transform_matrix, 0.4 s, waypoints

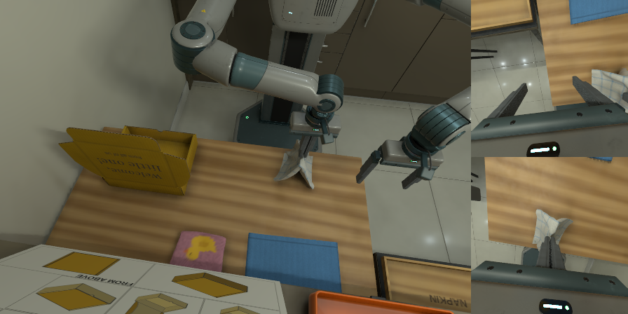R 563 21 113, -1 0 -100, 3 -100 0, 2. L 643 246 132, 0 0 -100, 0 -100 0, 120. Base. Camera 1050 -135 835, -52 -6 -85, -13 99 1
right matrix: 0.999 0.034 -0.007 0.563 0.034 -0.999 0.000 0.021 -0.007 0.000 -1.000 0.113; gripper: 0.002
left matrix: 1.000 -0.004 0.001 0.643 -0.004 -1.000 0.000 0.246 0.001 0.000 -1.000 0.132; gripper: 0.120
base: 0.000 0.000 0.000

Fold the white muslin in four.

right matrix: 1.000 0.014 -0.007 0.567 0.014 -1.000 -0.001 -0.006 -0.007 0.001 -1.000 0.152; gripper: 0.000
left matrix: 1.000 -0.004 0.002 0.643 -0.004 -1.000 0.000 0.246 0.002 0.000 -1.000 0.132
